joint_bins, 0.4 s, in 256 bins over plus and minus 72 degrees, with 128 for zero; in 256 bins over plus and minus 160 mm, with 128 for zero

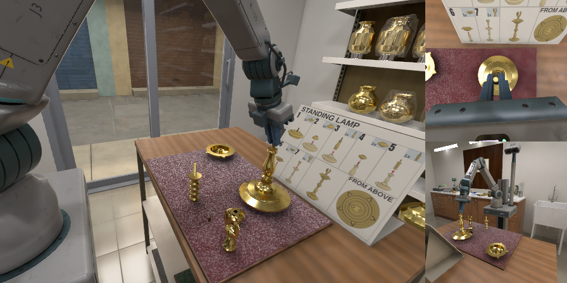R joints 31 31 38 105 -35 30 -156, 642 -12 222, 41 3 -91, 5 -100 -1, 9. Torso joints 547. Camera 197 -387 447, 49 77 -40, 85 -52 6

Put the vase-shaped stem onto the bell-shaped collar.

127 129 127 129 127 126 129 0 128
